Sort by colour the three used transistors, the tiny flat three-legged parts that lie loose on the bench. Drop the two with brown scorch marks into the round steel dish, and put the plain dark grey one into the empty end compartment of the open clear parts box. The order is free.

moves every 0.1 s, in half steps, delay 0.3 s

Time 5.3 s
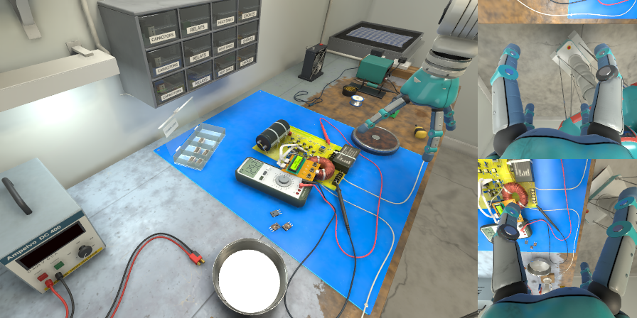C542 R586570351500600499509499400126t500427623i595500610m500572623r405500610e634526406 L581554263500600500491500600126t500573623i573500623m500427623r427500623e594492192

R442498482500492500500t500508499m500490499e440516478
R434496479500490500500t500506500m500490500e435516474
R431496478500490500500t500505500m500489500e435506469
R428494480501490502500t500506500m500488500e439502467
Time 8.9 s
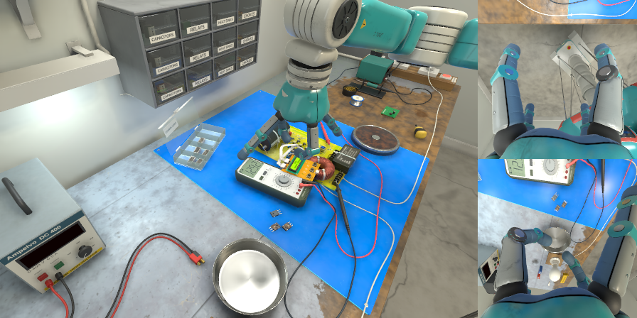C542 R526568334500600500536500407026t500481611i597500608m500519611r404500609e586531372 L581554263500600500490500600126t500573623i573500623m500427623r427500623e594493192

R502544499e499544503 L503546501e493556499
R503552501e499548503 L503554501e490560499
R501546502e499544503 L502546499e492552498
R501536502e498538501 L502536499e495544498
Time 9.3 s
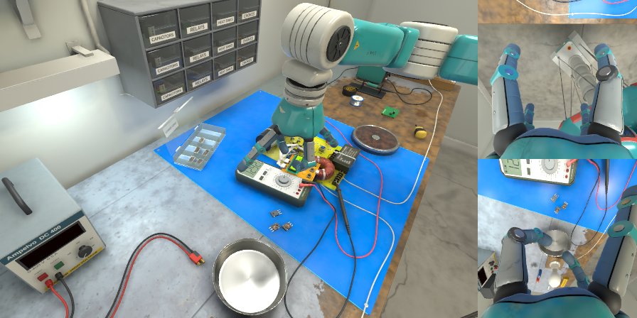C542 R526576334500600500536500407026t500481611i597500608m500519611r404500609e586537372 L581562263500600500491500600126t500573623i573500623m500427623r427500623e592503192

R502534499e498538501 L502534499e495542498
R502530499e498534501 L503532501e496540500
R503534501e498536501 L503534501e496542500
R503536501e499538503 L503534501e495542498
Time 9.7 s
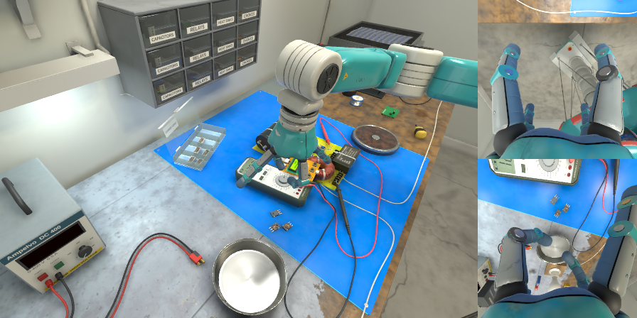C542 R526586334500600500536500407026t500481611i597500608m500519611r404500609e586547373 L581572263500600500491500600126t500573623i573500623m500427623r427500623e591514191

R502532499500498500500e498536501 L502532499e495540498
R502530499e496534502 L502532499e495540498
R502532499e496536502 L500532500e496542500
R501536502e496542502 L501536502e493546499
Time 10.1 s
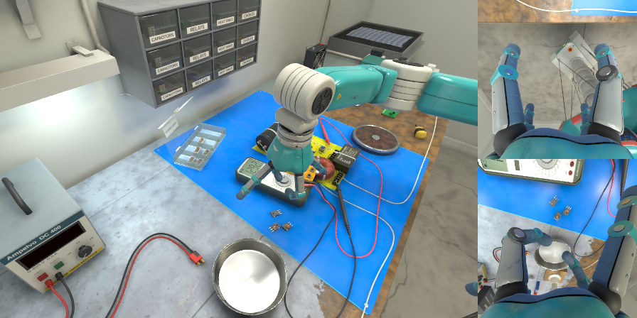C542 R526595334500600500536500407026t500481611i597500608m500519611r404500609e586555374 L581581263500600500491500600126t500573623i573500623m500427623r427500623e590523191

R501536502e496540502 L503536501e493544499
R502534499e497536504 L503534501e495540498
R502534499e496538502 L502534499e493544499
R503534501e497538504 L502534499e493544499
